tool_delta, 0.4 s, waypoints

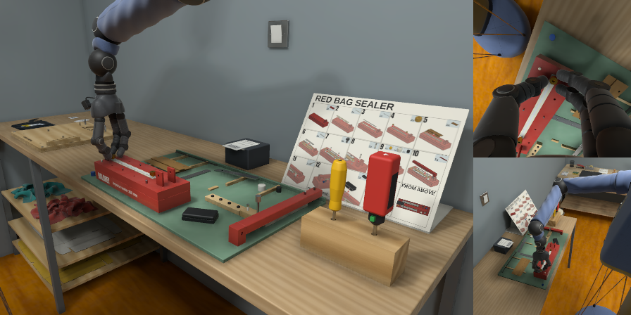R -381 310 1036, 0 100 -1, 36 1 93, 14, tips 0 -19 177, 15 17 178, -15 17 178. Camera 406, 0 30 95, 100 0 0

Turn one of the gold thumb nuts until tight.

R499500498500500458501t500499500i500501500m500501500
